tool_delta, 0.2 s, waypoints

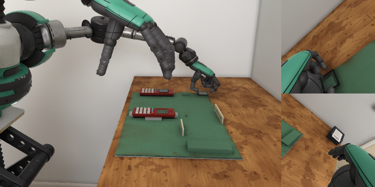R -13 110 479, 0 100 0, 100 0 -7, 96, tips 15 -12 123, 21 106 124, 4 106 125, -13 107 122, -28 104 102. L 262 347 1079, 0 100 0, -99 0 11, 26, tips 16 -18 107, 16 -75 108, 6 -44 75, -10 -40 66, -21 -39 59. Base. Camera 365, 0 31 95, 100 0 0

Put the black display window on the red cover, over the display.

R500500500 L498501500500500500501t500500500i500500500m500500500r500500500l500500500 B500500500
